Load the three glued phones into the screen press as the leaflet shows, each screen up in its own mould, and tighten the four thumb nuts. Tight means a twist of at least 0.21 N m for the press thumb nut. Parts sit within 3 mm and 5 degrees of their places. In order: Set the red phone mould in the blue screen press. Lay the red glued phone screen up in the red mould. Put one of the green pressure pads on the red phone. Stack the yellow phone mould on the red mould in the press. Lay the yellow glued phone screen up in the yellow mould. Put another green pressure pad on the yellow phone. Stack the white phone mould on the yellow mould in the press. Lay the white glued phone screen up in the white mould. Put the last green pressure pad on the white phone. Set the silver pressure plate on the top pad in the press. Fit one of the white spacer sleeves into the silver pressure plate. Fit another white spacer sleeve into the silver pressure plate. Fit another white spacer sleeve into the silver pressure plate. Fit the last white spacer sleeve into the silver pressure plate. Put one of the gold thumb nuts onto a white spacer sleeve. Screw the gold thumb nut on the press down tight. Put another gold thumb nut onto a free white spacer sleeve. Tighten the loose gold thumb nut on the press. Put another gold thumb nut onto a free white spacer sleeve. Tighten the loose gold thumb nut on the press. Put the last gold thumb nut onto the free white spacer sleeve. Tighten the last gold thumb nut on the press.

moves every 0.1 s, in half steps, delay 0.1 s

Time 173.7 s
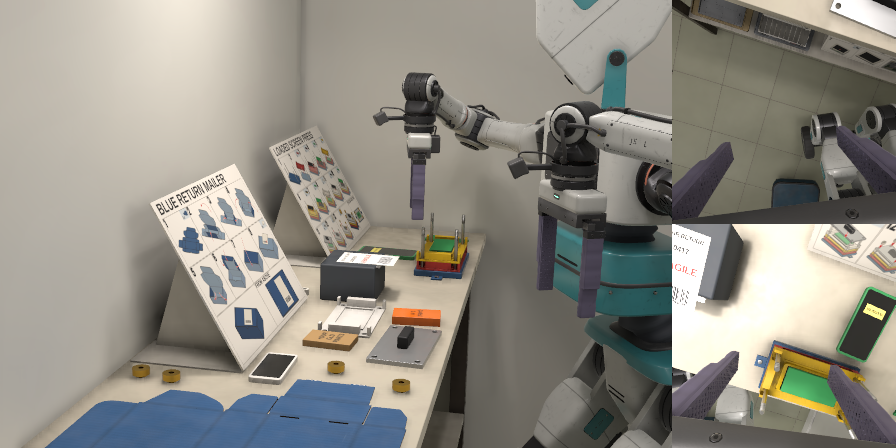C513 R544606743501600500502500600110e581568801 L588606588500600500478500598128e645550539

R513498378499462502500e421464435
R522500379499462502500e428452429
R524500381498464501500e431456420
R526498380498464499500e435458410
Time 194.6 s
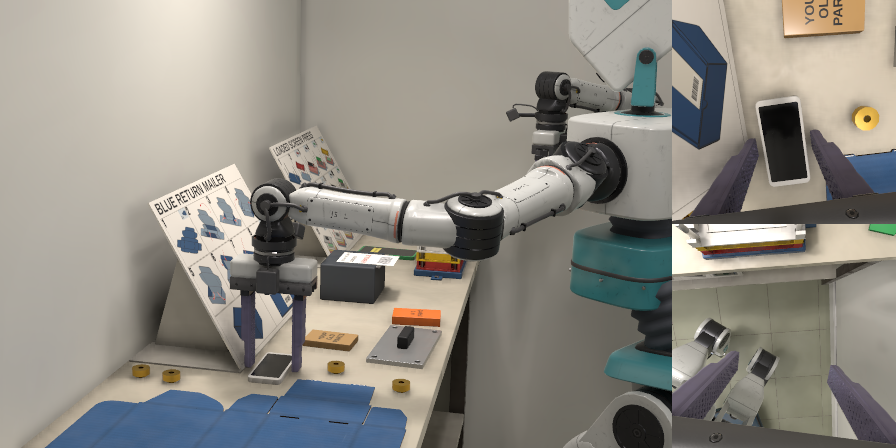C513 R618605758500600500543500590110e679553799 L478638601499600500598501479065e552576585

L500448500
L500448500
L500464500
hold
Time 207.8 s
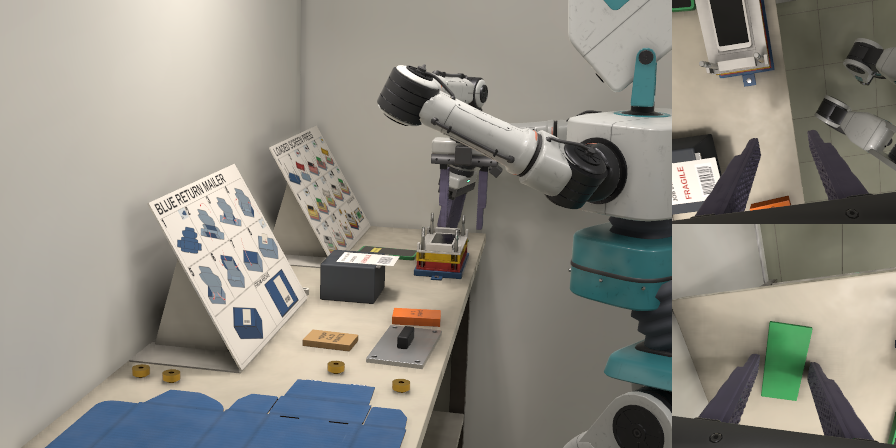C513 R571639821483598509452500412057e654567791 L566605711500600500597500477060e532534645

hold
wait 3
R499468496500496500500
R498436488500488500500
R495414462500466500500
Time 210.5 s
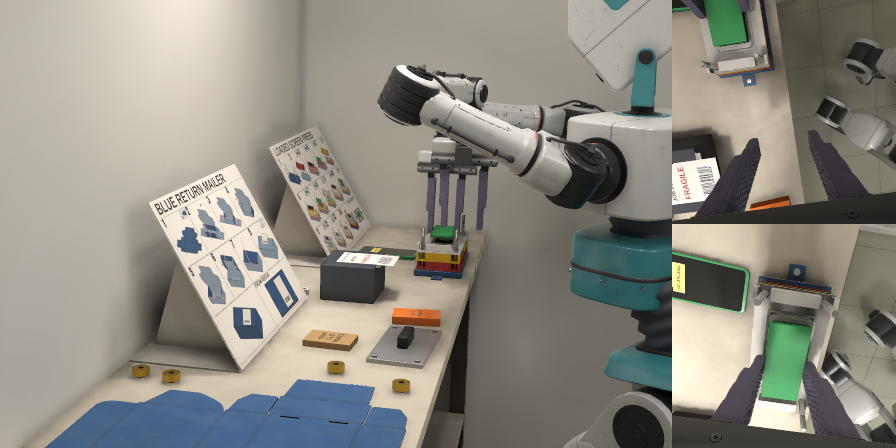C513 R563619759495598480597500478047e640561781 L566605711500600500597500477060e532534645

R500516500
R500518500
R500510500
R500504500
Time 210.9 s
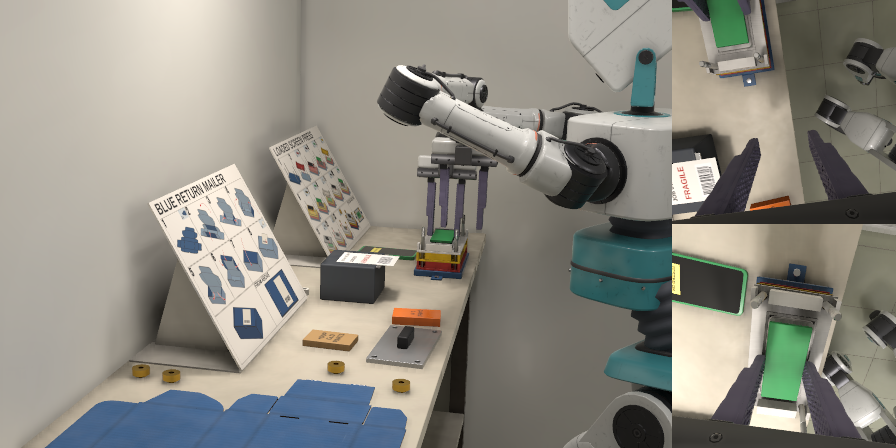C513 R563622759496598480597500477047e640563781 L566606711500600500597500477060e532534645

hold
hold
hold
R500500500500500500510
R500500500500500500507
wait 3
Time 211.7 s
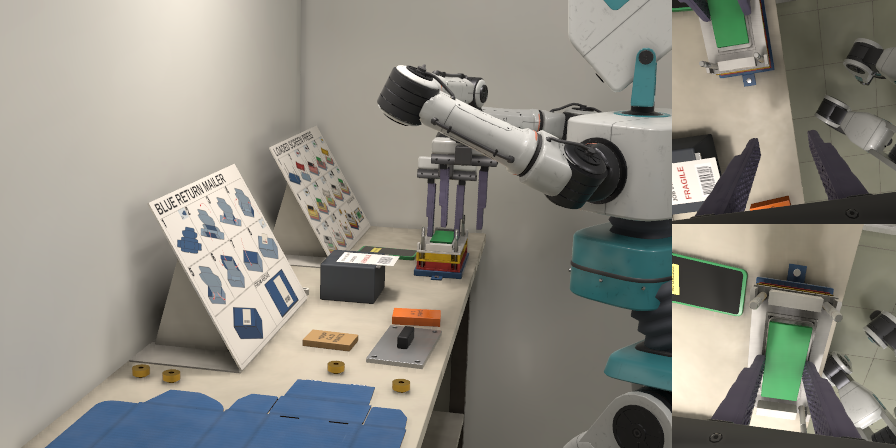C513 R563623759496598481597500477055e640563781 L566605711500600500597500477060e532534645

hold
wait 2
R503472501 L478506480502500499471
R512444504502500499500 L453514457504502499500
R547438513506500498500 L431520431506502498500
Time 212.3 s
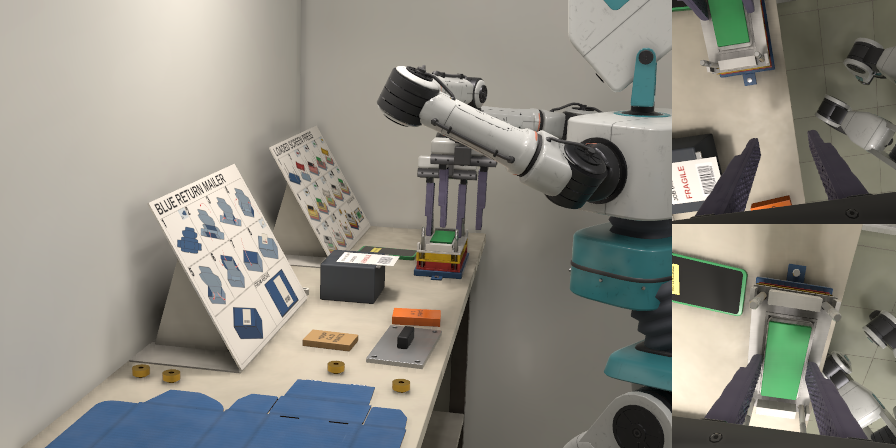C513 R563622759496598480597500477054e640562781 L565606711500600500597500477060e531535642

R586450522511500496500 L418524419506502498500e503564376
R613464532514500497500 L410526413506502500500e518572371
R622476533516500497500 L409524409506502500500e531578377
R625484534515500495500 L415526403506502500500
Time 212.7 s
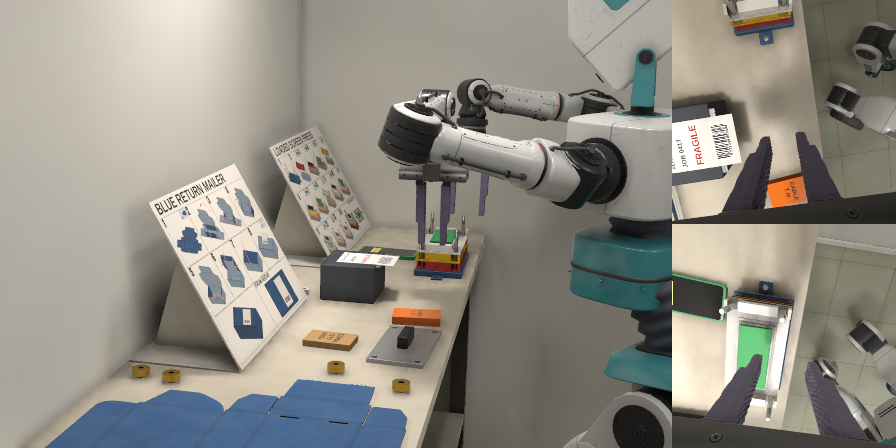C513 R575610763496599487597500477054e653555790 L550610696502600505597499476031e532549616

R615486531513500493500 L425528397506502500500
R592488525511500494500e573482521 L453528385506502500500
R563492516507500495500e548486510 L477526376504504501500
R532496508503500497500 L495526372506504500500
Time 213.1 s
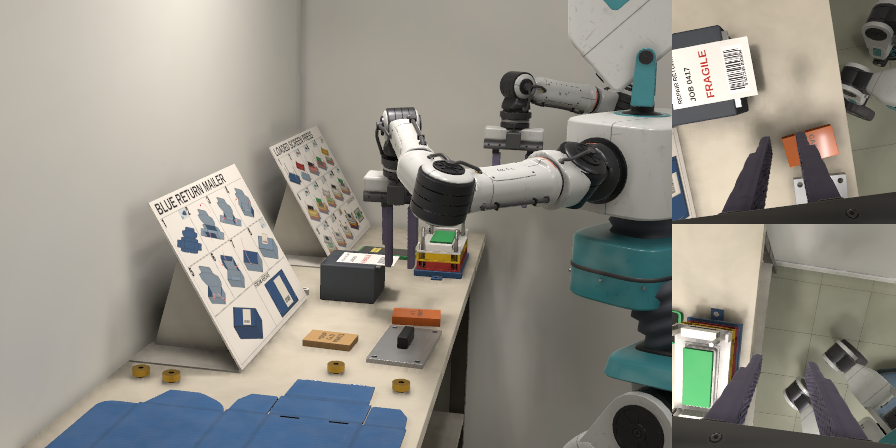C513 R600606769498600497597501477054e673552797 L533616675503599511597500475031e544569592

R510500503 L503526372506502498500e618570426
L508526374504502499500e625528433
L509522380504502499500e620492443
L505516405e595478458
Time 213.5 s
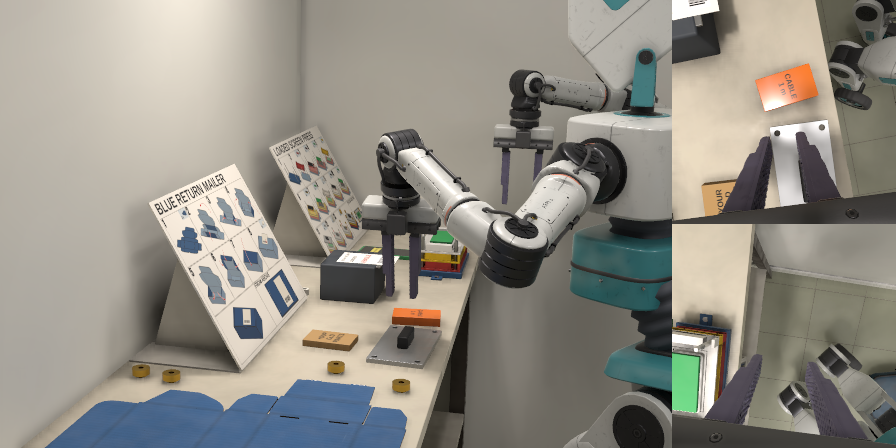C513 R606605771500600500597500478054e676551798 L532623644505598517596500472031e569584575

L503512435502502499500e562476476
L501506468
hold
hold
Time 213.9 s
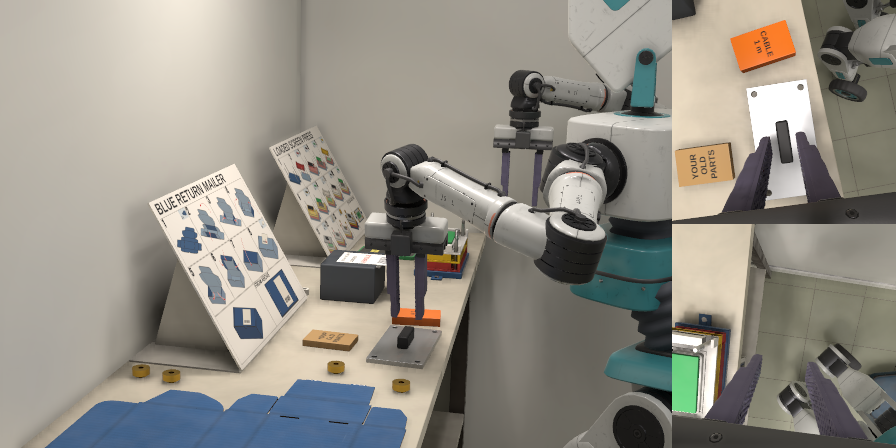C513 R606606771500600500597500477054e676551798 L533625629506598520596500471031e585580569

L498500501
L498502501
L498512501e503486497
L496524501500498500500e505476496
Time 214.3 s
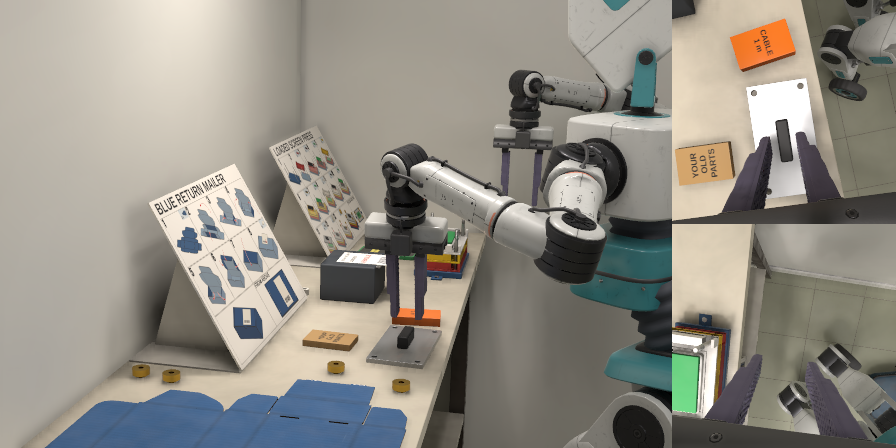C513 R606606771500600500597500477054e676551798 L533625629506598519596500471031e584580569

L498538501e508482497
L499544498e508496499
L499536498
L500522500
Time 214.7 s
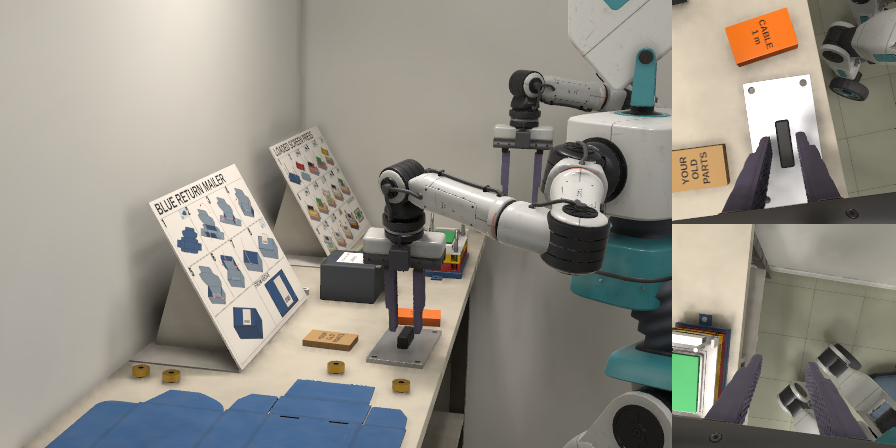C513 R606606771500600500597500478054e676551798 L533633629506598519596500472031e586577568

L500512500
L500508500
hold
hold
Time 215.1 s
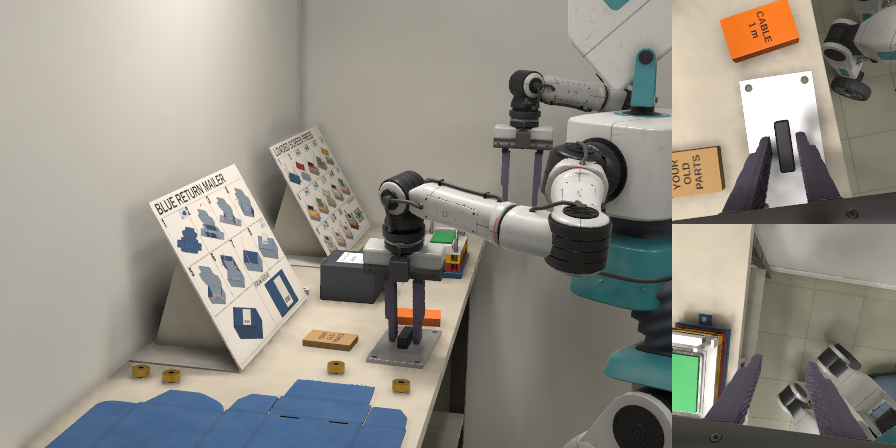C513 R606606771500600500597500478054e676551798 L533636629506598520596500472031e586577568

L500498500498500501481
hold
L500500500500500500500
hold
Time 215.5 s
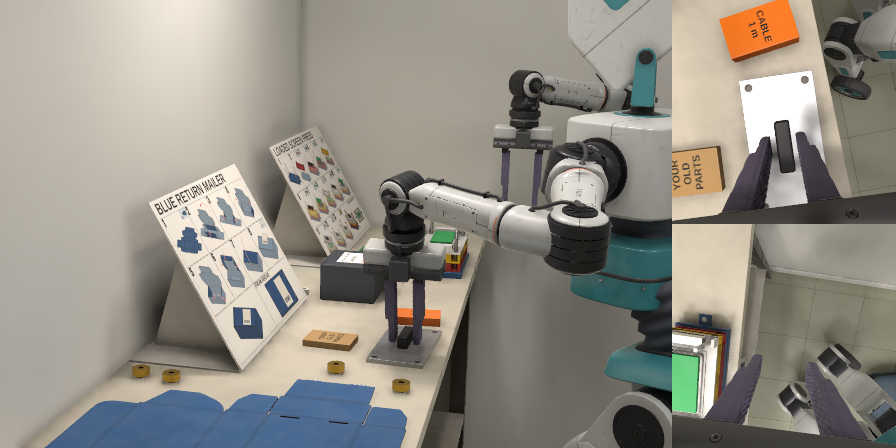C513 R606606771500600500597500477054e676551798 L533636629505598519596500472031e586577568

hold
hold
hold
L500500500500500500493
L500500500500500500504
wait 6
L498476511
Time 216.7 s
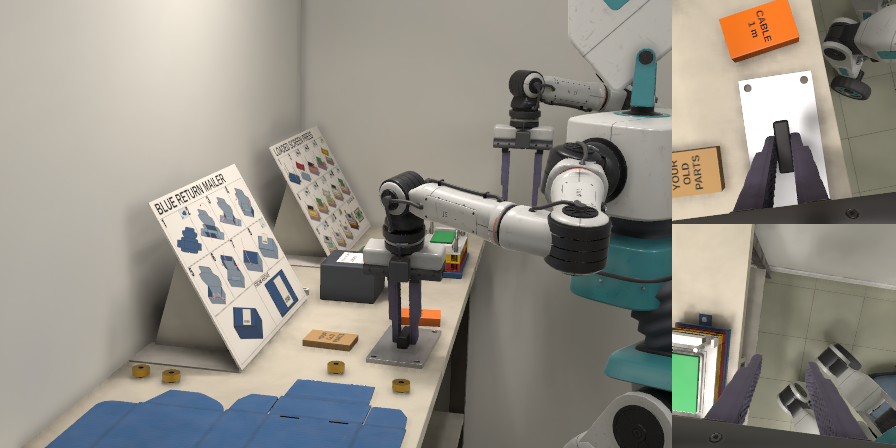C513 R606606771500600500597500478054e676551798 L533636629506598519596500472018e586577568

L497450529
L496438561e441492514
L494438591500498500500e414490526
L491438607e397482539
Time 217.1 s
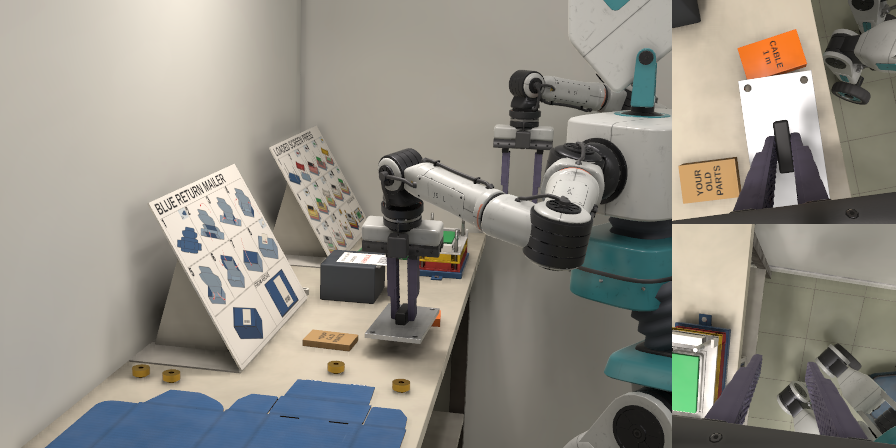C513 R606606771500600500597500477054e676551798 L532628636506598519596500472018e580575570

L493440611e393476551
L494450615e393474563
L493462617502498499500
L500472621
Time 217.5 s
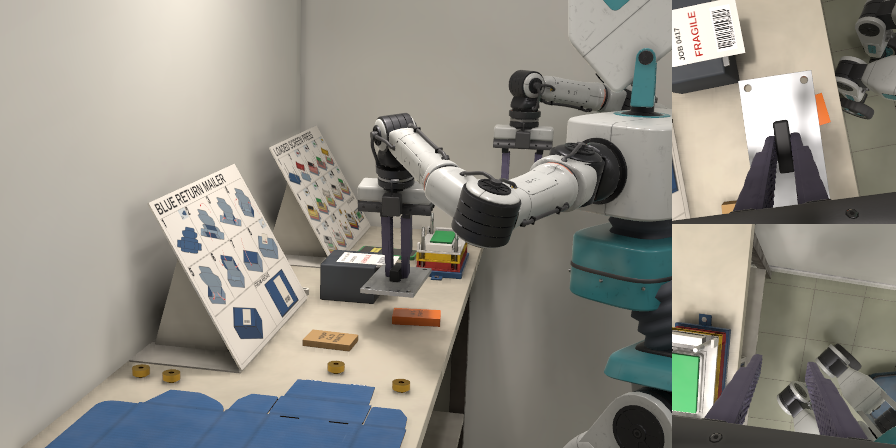C513 R606606771500600500597500478054e676551798 L530615663506598518596500473018e556570581

L513478621
L528482620503498501500
L539482616
L544482614e446468606
